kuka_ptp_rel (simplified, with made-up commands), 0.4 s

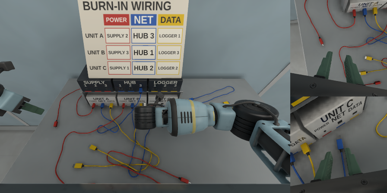R joints 88 14 -93 103 29 -100 109, 499 -44 49, 59 -21 -78, -35 -94 -1, 28. L joints 102 86 -76 127 86 -78 21, 414 383 202, 30 -10 -95, -34 -94 0, 28. Torso joints 453. Base. Head 0 48. Camera 164 0 547, 67 0 -74, 0 -100 0

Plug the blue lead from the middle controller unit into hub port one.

R: PTP_REL {A1 -1.03, A2 0.16, A3 -0.24, A4 -2.56, A5 -1.02, A6 1.64, A7 0.05}
